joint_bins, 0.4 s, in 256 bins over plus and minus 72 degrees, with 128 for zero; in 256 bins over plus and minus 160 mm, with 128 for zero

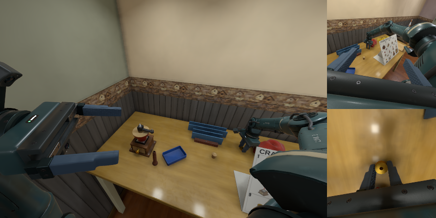R joints 70 74 -121 44 -52 52 -103, 322 -692 13, 1 0 -100, 89 -46 1, 27. L joints 40 -8 -6 133 87 -105 172, 289 -14 468, -14 -97 -22, -99 15 -2, 110. Torso joints 466. Base. Camera 111 -36 614, 77 -34 -54, -41 -91 0

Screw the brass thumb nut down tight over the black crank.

138 132 127 138 116 131 130 38 128 128 128 128 128 128 128 255 128 128 128 128
